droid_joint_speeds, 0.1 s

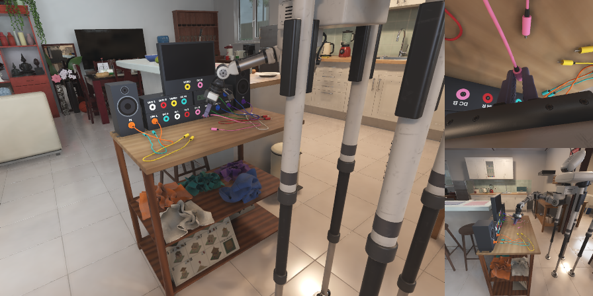R joints 58 97 -104 114 88 -50 7, 751 50 880, 28 31 -91, -76 65 -1, 12. Torso joints 659. Base. Camera -313 671 1209, 77 -51 -39, -57 -82 -5

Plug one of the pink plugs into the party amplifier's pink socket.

[-0.01, -0.01, 0.00, -0.16, -0.31, 0.03, 0.71, 1.00, 0.003, 0.000, 0.000, 0.00]
